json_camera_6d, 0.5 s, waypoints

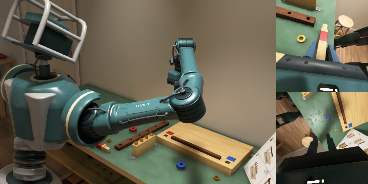R 164 33 1111, -2 93 36, 83 -18 52, 29. L -206 247 1414, 58 77 -27, -67 26 -70, 39. Base. Camera 764, 2 -93 -36
{"right": {"position": [0.164, 0.033, 1.111], "rotation": [-0.555, -0.309, 0.772, 0.832, -0.183, 0.524], "gripper": 0.029}, "left": {"position": [-0.206, 0.247, 1.414], "rotation": [0.465, -0.586, -0.664, -0.667, 0.261, -0.698], "gripper": 0.039}, "base": [0.000, 0.000, 0.000]}

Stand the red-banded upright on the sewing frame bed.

{"right": {"position": [0.164, 0.033, 1.111], "rotation": [-0.555, -0.309, 0.772, 0.832, -0.183, 0.524], "gripper": 0.029}, "left": {"position": [-0.206, 0.246, 1.415], "rotation": [0.466, -0.585, -0.663, -0.666, 0.261, -0.698], "gripper": 0.000}, "base": [0.000, 0.000, 0.000]}
